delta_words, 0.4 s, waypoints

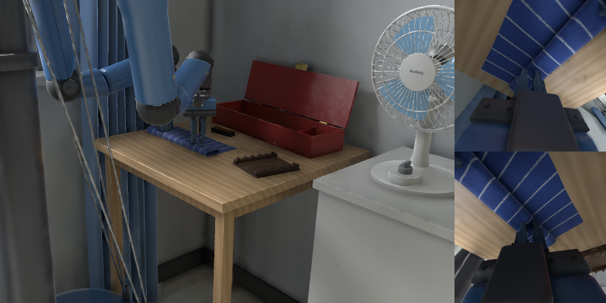R -73 436 1402, -1 100 0, 98 1 21, 14. L -177 436 1518, 0 100 0, -31 0 -95, 14. Base. Camera 1226, 1 32 95, 100 -3 0

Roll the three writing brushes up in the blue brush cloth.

R right 48 away 43 tipaway 0 L right 48 away 43 tipaway 0
